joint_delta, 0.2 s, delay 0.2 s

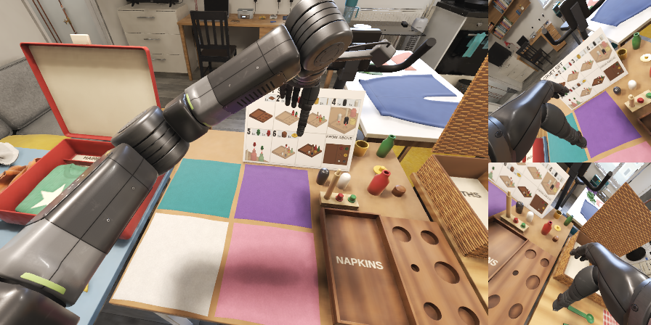R joints 45 114 -50 115 99 -42 9, 350 -505 253, 0 1 -100, 100 0 0, 96, tips 15 -12 123, 21 106 124, 4 106 125, -13 107 122, -28 104 102. L joints 87 1 -57 82 41 -107 60, 532 -55 344, 0 1 -100, -100 0 0, 96, tips 15 12 123, 21 -106 124, 4 -106 125, -13 -107 122, -28 -104 102. Torso joints 288. Base. Head 9 43. Camera 91 8 621, 69 11 -71, 15 -99 -1

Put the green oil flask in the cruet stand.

R505512497511503503502500t500500500 L499505503516502491505500 B595482598
